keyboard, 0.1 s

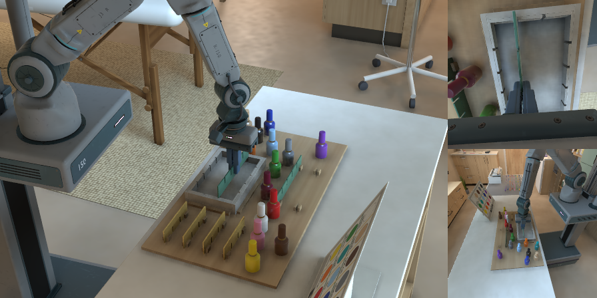R 1 978 1355, 0 100 0, -91 1 40, 2. Base. Camera 1043, -1 56 83, 100 3 0

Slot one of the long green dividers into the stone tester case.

> f5 x2
